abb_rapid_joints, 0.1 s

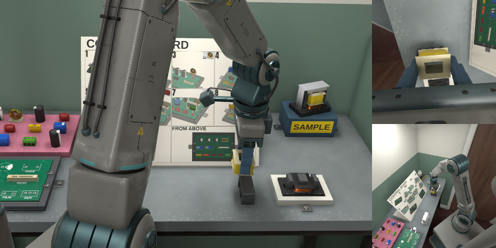R joints -17 21 -21 120 12 41 46, 481 -8 91, 0 0 -100, 85 53 0, 52. Torso joints 443. Camera -239 -298 672, 72 44 -54, 54 -84 3
MoveAbsJ [-16.9,21.3,-21.2,119.8,11.8,40.8,45.8], vmax, fine, tool0;
g_MoveTo 51.6;
Set_torso [442.9];

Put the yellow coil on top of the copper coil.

MoveAbsJ [-11.2,25.9,-22.7,112.9,14.4,43.4,37.0], vmax, fine, tool0;
g_MoveTo 41.5;
Set_torso [443.9];
